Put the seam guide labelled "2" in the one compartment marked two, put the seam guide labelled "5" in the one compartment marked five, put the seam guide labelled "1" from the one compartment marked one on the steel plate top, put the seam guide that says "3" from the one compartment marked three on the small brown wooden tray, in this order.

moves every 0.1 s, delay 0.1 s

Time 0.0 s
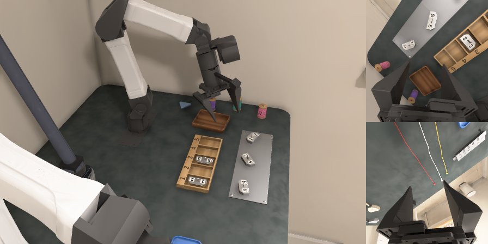C537 R495648311539592497569473567075 L533651459532593484409525466075

hold
L503500501503504501500
L509501501509509502500
L514500502513513502500
L516499501514515502486
L516499501514515502500
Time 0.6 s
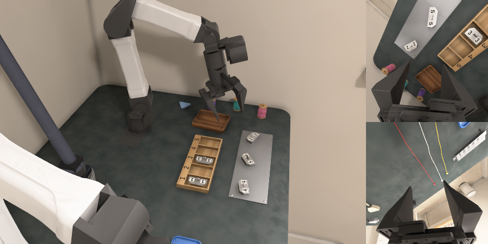C537 R495648311539592497569473567075 L537651460528596493405526483061

L516500501514515502487
L515502502514515502500
L516503502514515502489
L517503501514515502500
L517503501515515502488
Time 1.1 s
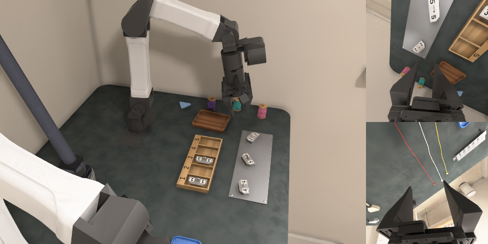C537 R495648311539592497569473567075 L545652460525596509404524513037

L517505501515515502500
L518507501514515502496
L517508501514514501500
L516509501514514501500
L514511501514515501500
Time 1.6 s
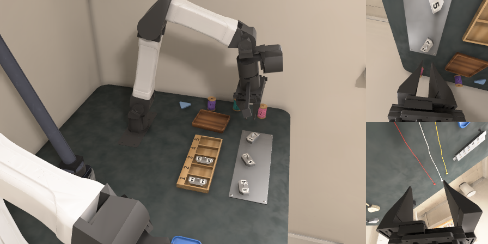C537 R495648311539592497569473567075 L552656461527593525410515540021

L511513500514515502500
L507515500515514502500
L505517500515515502500
L503514500511511502500
L500510501506506502500
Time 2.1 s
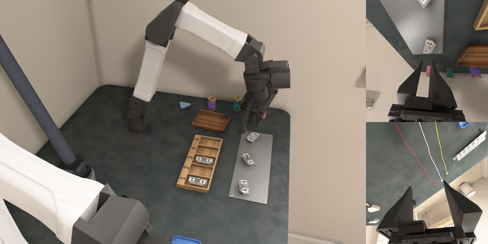C537 R495648311539592497569473567075 L555661462532587538421502561021

hold
hold
L498507500
L499513501502501500500
L501519501501500499500
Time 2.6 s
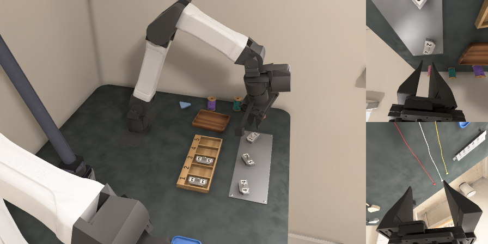C537 R495648311539592497569473567075 L556663462532586539422501562021

L500522501501500499500
L500520500501500499500
L499516501
L499513500
L498510500
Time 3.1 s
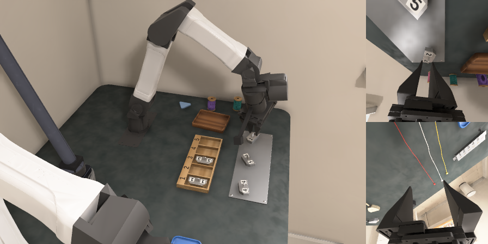C537 R495648311539592497569473567075 L556670462534585539422502562021

hold
hold
L499505501501500501479
hold
hold
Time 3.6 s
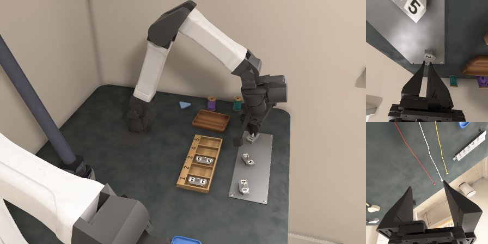C537 R495648311539592497569473567075 L555671462533585540422502562001

L500504499
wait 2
L499491497500502500500
L496479493499504499500
L488471488499511500500
L483468482499517499500
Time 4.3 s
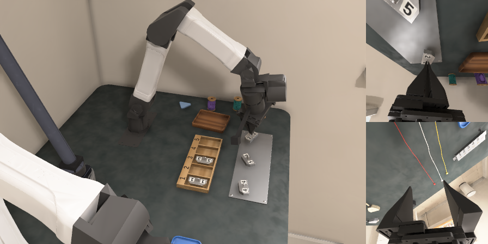C537 R495648311539592497569473567075 L553667460534586538426500567001

L478472476499521497500
L474480474499521498500
L470488473499521499500
L469492472499521499500
L467494471499522499500
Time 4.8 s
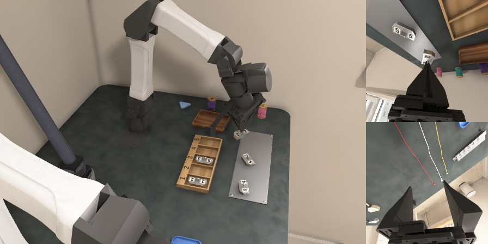C537 R495648311539592497569473567075 L541658448546586522453502588001

L469496470499522499500
L469498470499521499500
L468500470499521499500
L467502471499521499500
L467504472499522499500
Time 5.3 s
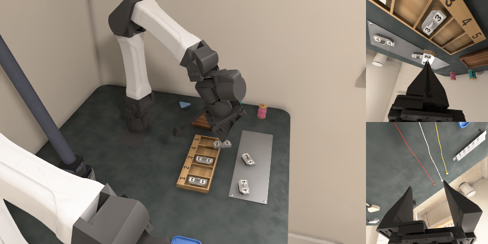C537 R495648311539592497569473567075 L523658432551586502490503599001

L469509473499521499500
L471513474499521499500
L478514479499521499500
L486513485498521499500
L493508491498514499500
